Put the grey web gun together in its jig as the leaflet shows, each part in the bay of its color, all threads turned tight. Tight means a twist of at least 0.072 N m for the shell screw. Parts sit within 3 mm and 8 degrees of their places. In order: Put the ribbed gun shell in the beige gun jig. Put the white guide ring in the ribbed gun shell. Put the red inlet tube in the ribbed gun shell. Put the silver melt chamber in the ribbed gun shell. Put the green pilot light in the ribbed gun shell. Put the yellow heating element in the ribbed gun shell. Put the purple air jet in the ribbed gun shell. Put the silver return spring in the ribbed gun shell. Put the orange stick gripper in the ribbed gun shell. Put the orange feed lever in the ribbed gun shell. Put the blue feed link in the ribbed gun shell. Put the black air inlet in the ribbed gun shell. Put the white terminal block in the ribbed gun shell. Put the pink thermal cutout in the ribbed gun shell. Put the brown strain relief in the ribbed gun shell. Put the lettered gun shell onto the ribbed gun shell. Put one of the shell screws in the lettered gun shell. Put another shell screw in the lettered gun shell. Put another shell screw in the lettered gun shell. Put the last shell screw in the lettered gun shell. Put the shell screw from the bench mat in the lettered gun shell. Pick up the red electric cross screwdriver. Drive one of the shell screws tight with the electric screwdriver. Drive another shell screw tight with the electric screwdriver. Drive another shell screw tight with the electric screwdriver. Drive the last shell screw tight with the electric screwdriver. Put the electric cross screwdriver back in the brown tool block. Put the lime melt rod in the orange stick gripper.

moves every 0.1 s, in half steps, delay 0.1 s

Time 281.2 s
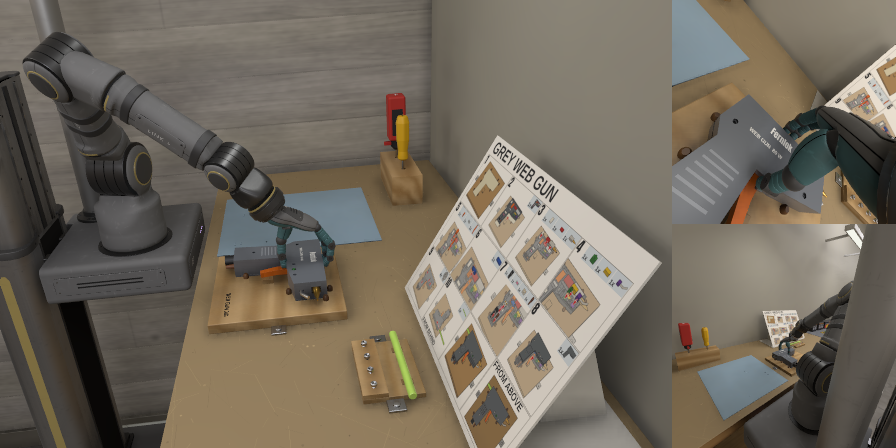C524 R476624478500600501599500511058t513505605i517575605m503576605e385537488

hold
Ri500482499m500490499
hold
R502498500
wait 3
R504488504492500500500
R504480508484500500500
R504480508484500500500
hold
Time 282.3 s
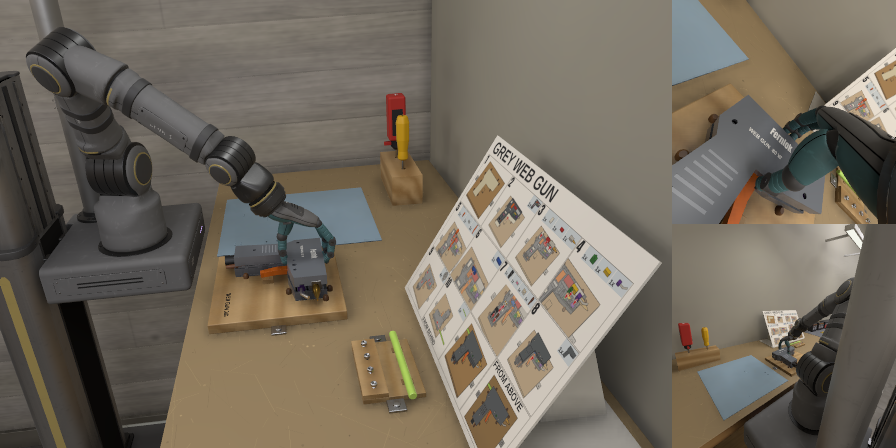C524 R476622478499600495599501511058t513504605i518575605m503575605e385535491

Rt500527497
hold
hold
R502502502504500500500
R502506502506500500500
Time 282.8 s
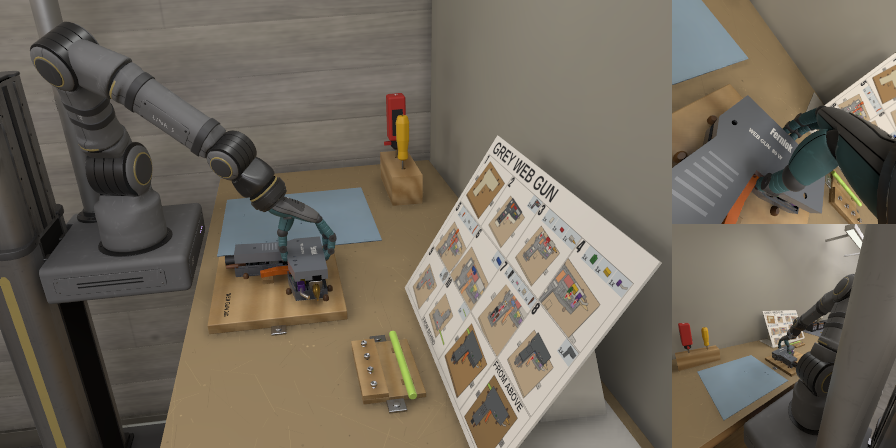C524 R476621479499600493599501511058t512504605i518575605m503575605e386534494

R502508500
R500508500
R500506500
hold
R500506498
R498506496500498502500
R498506494504498502500
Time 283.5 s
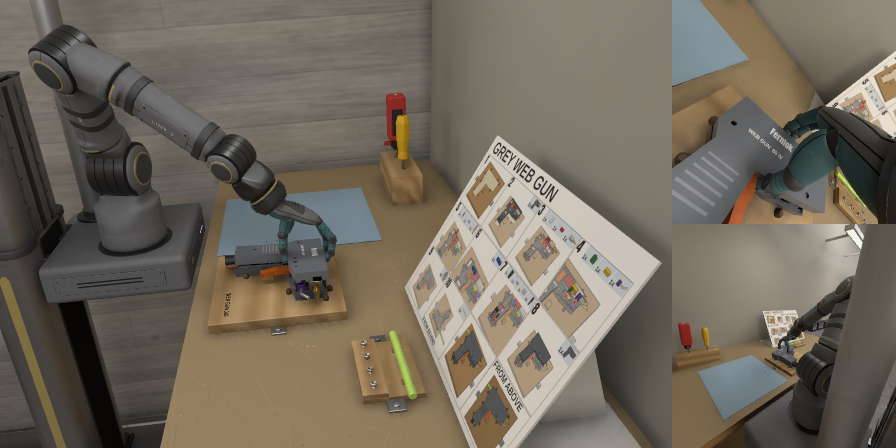C524 R476622479500600495599501511058t512504605i518575605m503575605e386534492

R498508494506498502500
R500510494508500500500t502527497
R500510494508500500500
R500512496508500502500
R500512496508500502500
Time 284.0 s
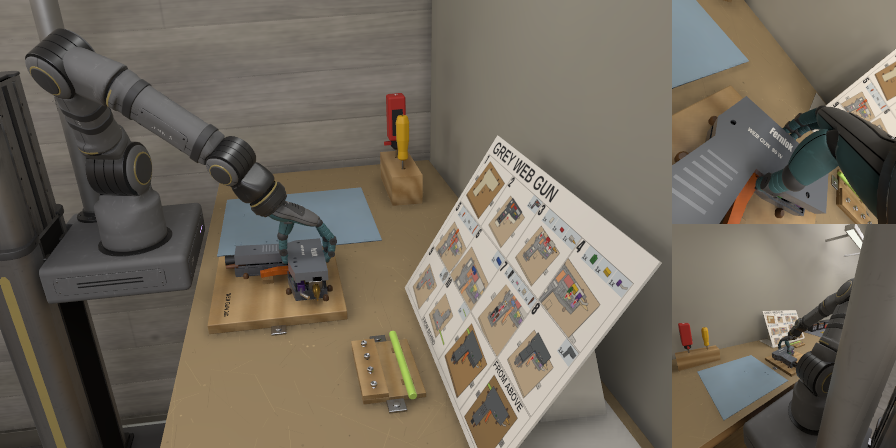C524 R476622479500600499599500511058t513504605i518575605m503575605e385536490

hold
R502502500502502500500
hold
hold
hold
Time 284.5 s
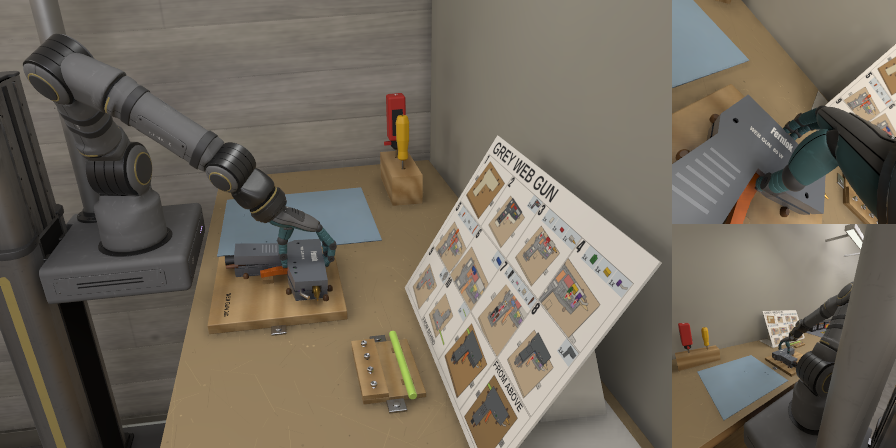C524 R476624478499600502599501511058t512504605i518575605m503575605e385537488

R500494502498500500500
R500488504496500500500
R500482506492500500500
R502482506488500500500
R502486504
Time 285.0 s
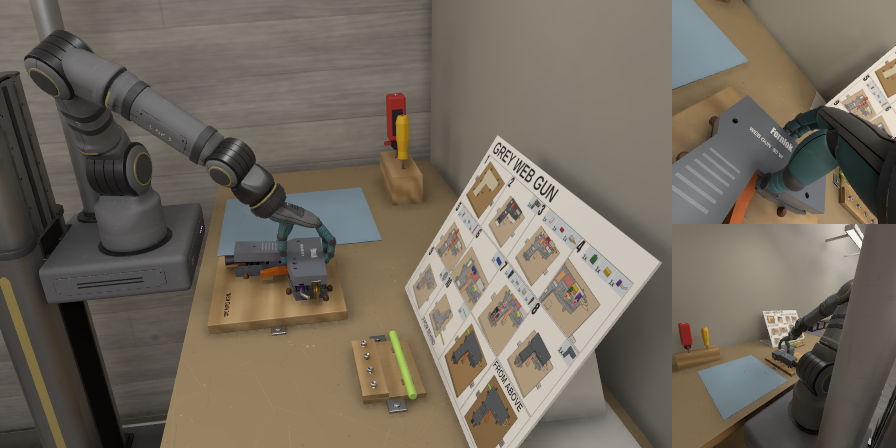C524 R476622479499600499599501511058t512504605i518575605m503575605e385536489

R502492502494500500500
hold
hold
hold
R500506500502500494500
R498510498504498490500
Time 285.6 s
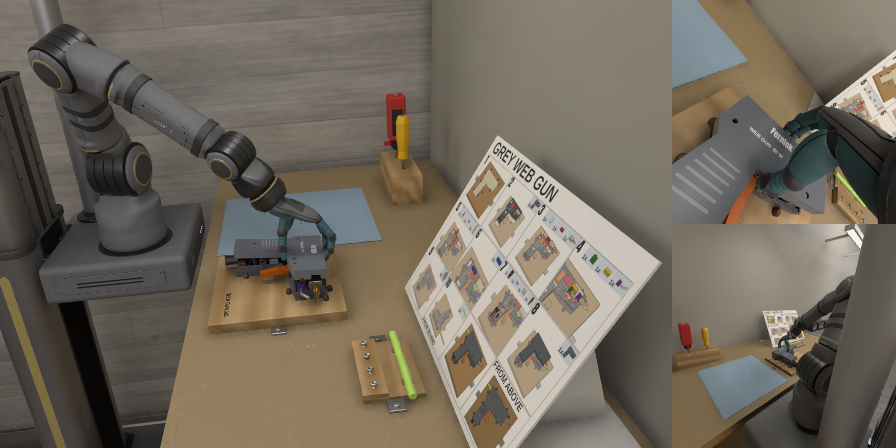C524 R476621479499600496599501511058t512504605i518575605m503575605e385534493

R498512498
R500510500
R502506500500500498500
R502504500
R500502498
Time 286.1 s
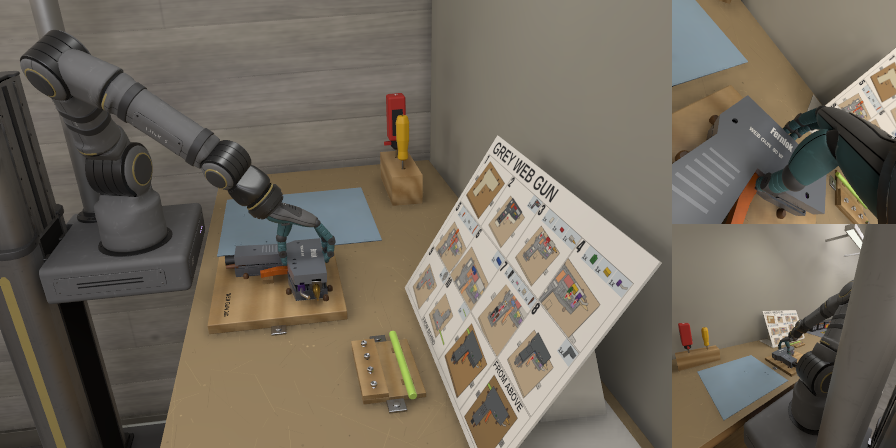C524 R476623479504600497599496511058t512504605i518575605m503575605e383536489

R498502496
R498502494502498500500
R500502496506498500500
R502504496508500500500
R502504498508500500500
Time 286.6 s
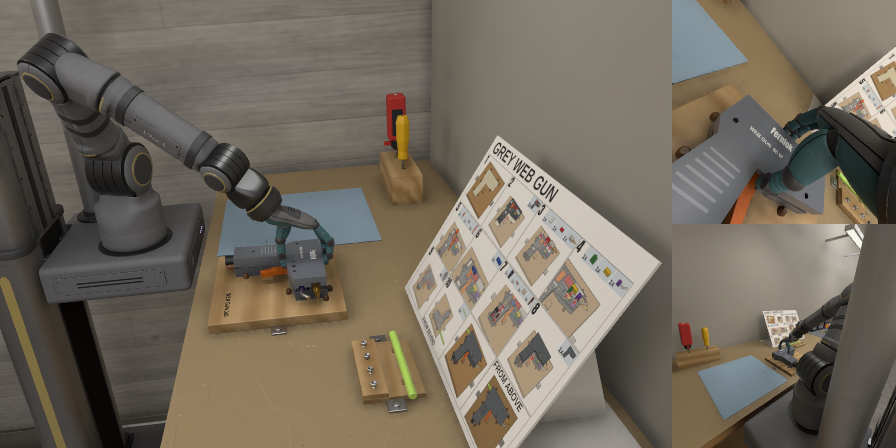C524 R476623478504600499599496512058t513504605i518575605m503575605e383537488

R502504498508500500500
R502504500508500502500
R502504500
hold
R500504500500502500500
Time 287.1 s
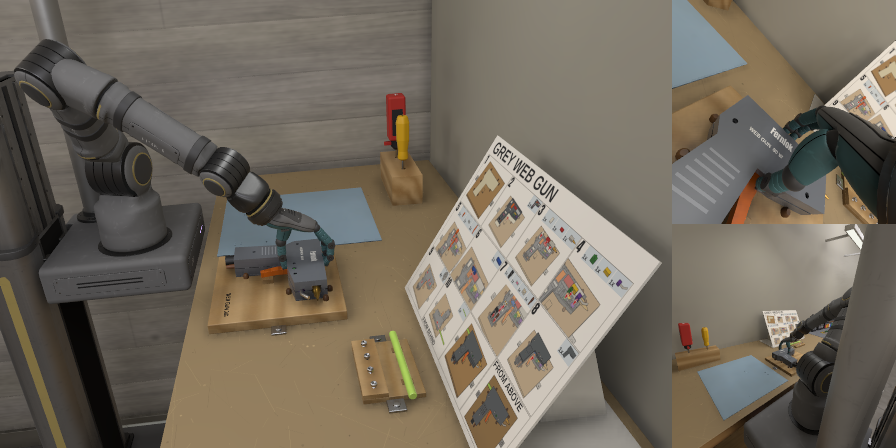C524 R476624478504600504599496512058t512504605i518575605m503575605e382539485

hold
hold
hold
Rt501520498i499487499m500493499
Rt500507500i500495500m500497500
Rt500499500i500501500m500501500
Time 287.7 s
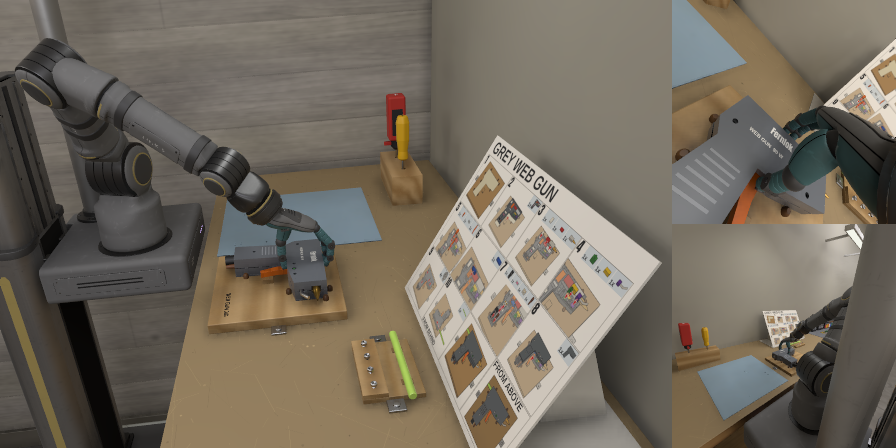C524 R476624478504600504599496511058t512504605i517575605m503576605e383539486

Rt500499500i500501500m500501500
Rt500499500i500502500m500502500
Rt500498500i500502500m500502500
Rt500495500i500506500m500506500
Rt500491499i500507500m500508500
Rt501490499i500506500
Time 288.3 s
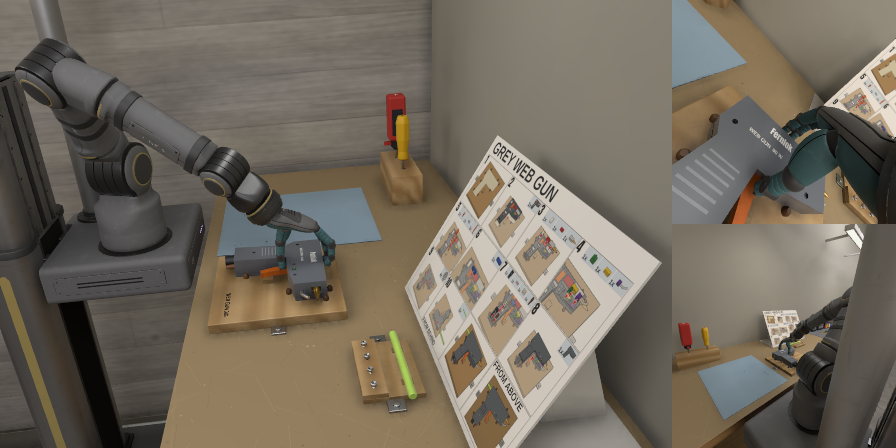C524 R476624478504600504599496511069t512499605i518581605m503581605e383539486

Rt501491498i500503500
Rt501494498
hold
R502498502t500498499
R502480502t500501500
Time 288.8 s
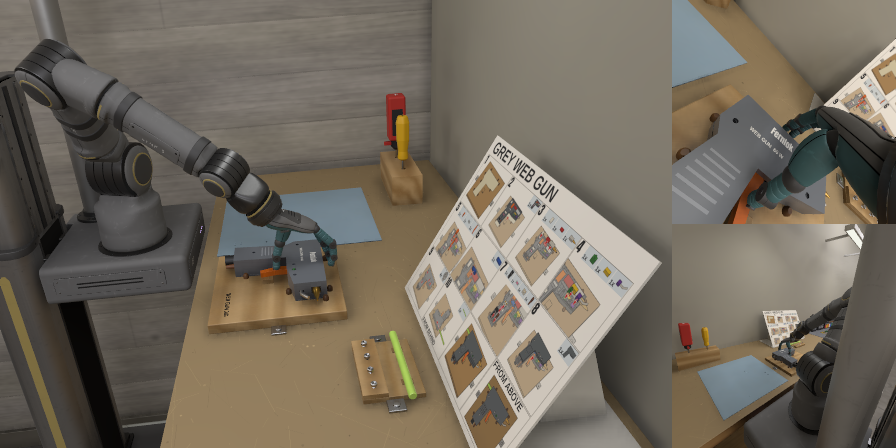C524 R476624478504600504599496511081t513489603i518586605m503586605e383539485

R502462500t500503502
R502454500496500504500t500504502
R502458500492500510500
R502472502492500510500
hold
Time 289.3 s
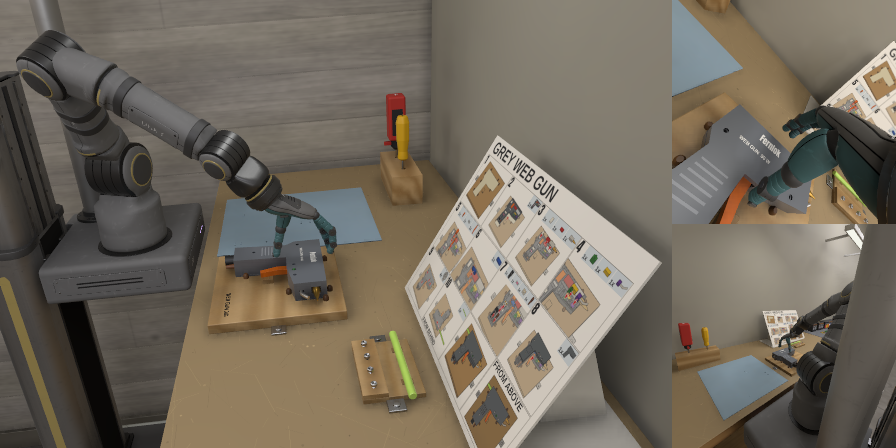C524 R476617478501600501599499511080t513492604i518586605m503586605e382536490

R502496500
hold
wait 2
R500516500
R500532500500500498500
R500540500
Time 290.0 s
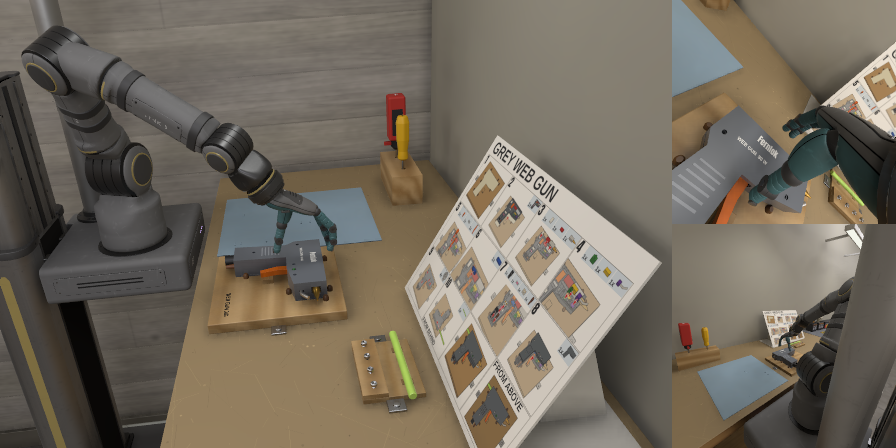C524 R476617478499600500599501511080t513493604i518586605m503586605e383535492

R500538500
R500526500
R500514500
hold
hold
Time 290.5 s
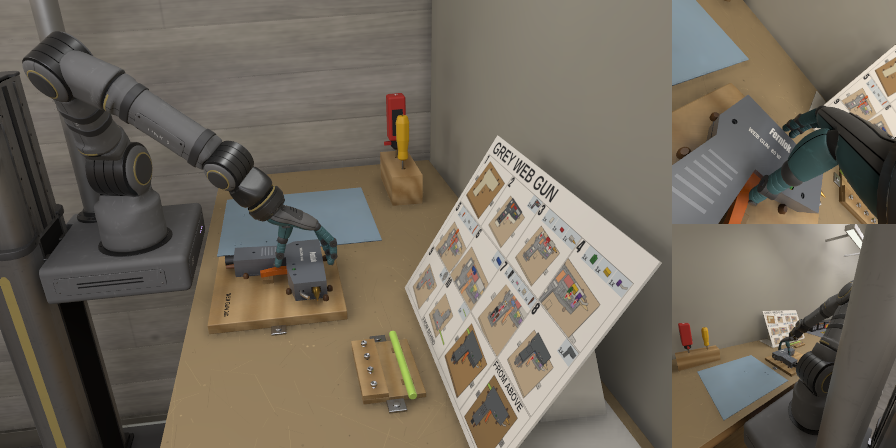C524 R476623478500600500599500511080t513493604i518586605m503586605e385537489

Rt500503500i500497500m500497500
Rt500505500i500495500m500495500
Ri500495500m500495500
Rt500504500i500496500m500495500
Rt500505500i500495500m500495500
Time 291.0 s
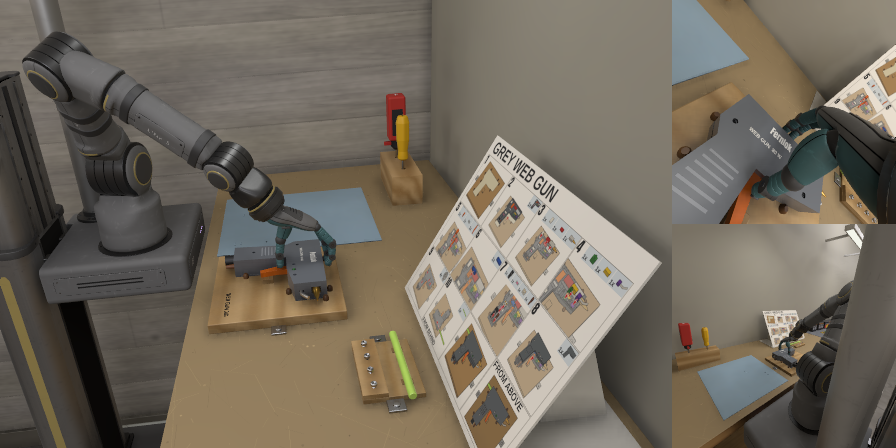C524 R475623478500600500599500511070t513498605i518580605m503581605e385537489

Rm500495500
Rt500505500i500496500m500495500
Rt500504500i500501500m500499500
Rt500504500i500497500m500499500
Rt500514500i500490500m500495500
Rt501524498i500483499m500491499
Rt501527497i499482499m500490499
Rt501528497i499481499m500489499
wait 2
R502494500t502528496
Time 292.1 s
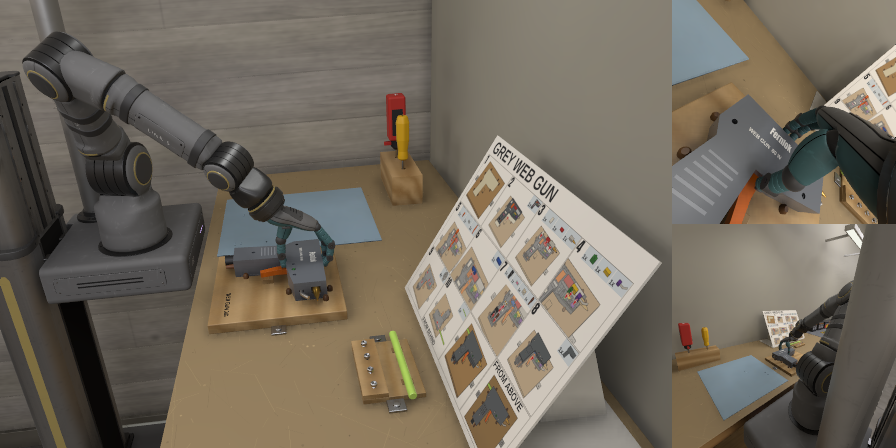C524 R476623478500600500599500511058t513504605i517575605m503575605e385537489

R502488502496500500500
R502484506490500500500
R502484510484500500500
R502488508
R502494504492500500500
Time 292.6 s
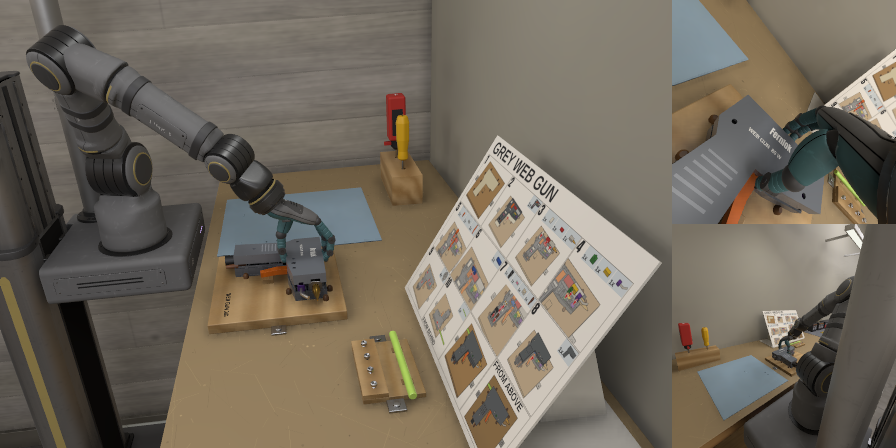C524 R476621479500600494599501511058t513504605i517575605m503575605e385535492

hold
hold
hold
R502502500504498500500
R502504498506498500500
R502506498
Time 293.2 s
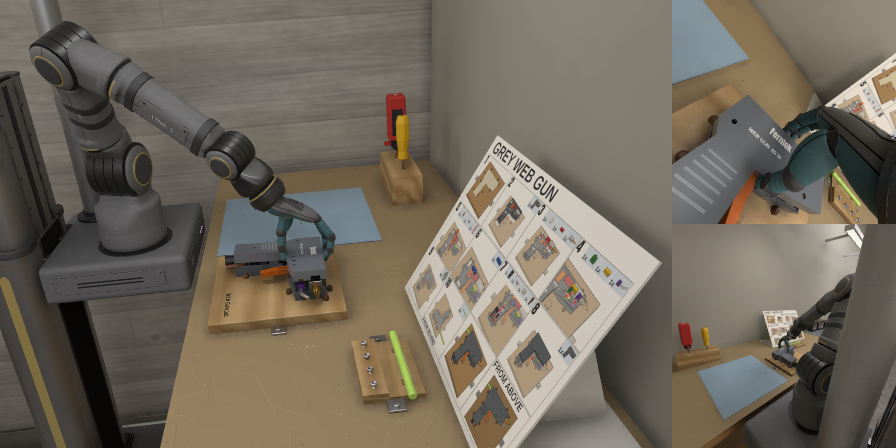C524 R476621479500600492599501511058t513504605i517575605m503575605e385533494

R502508498
hold
R500506500
R500506498
R498506496
